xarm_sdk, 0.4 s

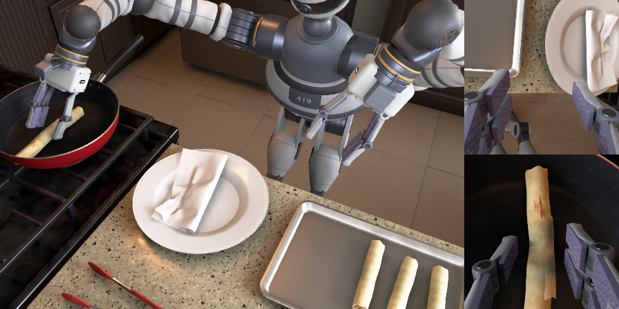R 590 -413 996, 58 -17 -80, 1 -98 21, 46. L 493 167 1113, 26 -39 -88, 10 -90 42, 60. Camera 1048 256 1606, -64 -32 -70, -45 89 0
right.set_servo_cartesian([589.9, -413.4, 996.4, 165.3, -34.1, 9.0])
right.set_gripper_position(329)
left.set_servo_cartesian([492.8, 166.8, 1112.6, 154.4, -11.2, 11.9])
left.set_gripper_position(427)

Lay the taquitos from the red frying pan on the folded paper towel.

right.set_servo_cartesian([589.5, -415.0, 986.7, 165.4, -34.1, 9.0])
right.set_gripper_position(158)
left.set_servo_cartesian([492.8, 166.8, 1112.5, 154.4, -11.2, 11.9])
